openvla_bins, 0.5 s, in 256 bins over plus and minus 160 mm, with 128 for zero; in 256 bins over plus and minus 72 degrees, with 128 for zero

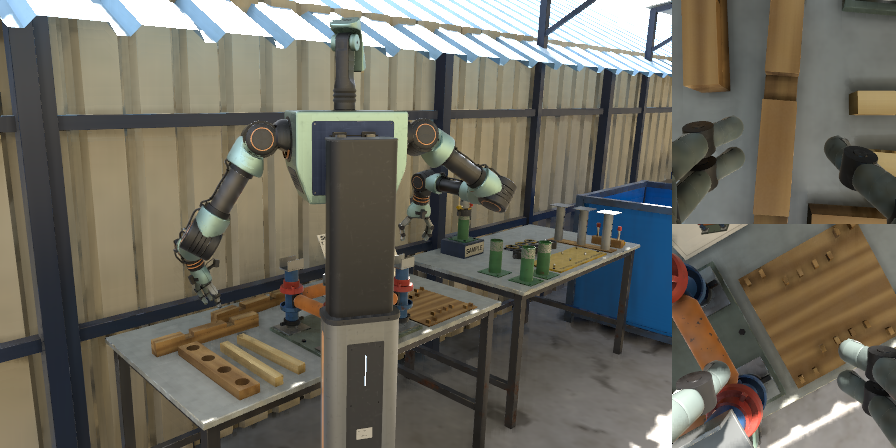R 297 47 2122, -8 87 49, 96 -5 26, 73, tips 0 -46 145, 12 45 147, -12 45 147. L -432 271 1960, 27 85 45, 68 16 -71, 54, tips 0 36 146, 12 -35 147, -12 -35 146. Base. Camera 827, 1 -98 -22

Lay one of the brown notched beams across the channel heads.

128 128 128 128 128 128 148 128 128 128 128 128 128 128 128 128 117 158 128 127 130 130 109 128 128 128 128 128 128 128 128 128 128 128 128
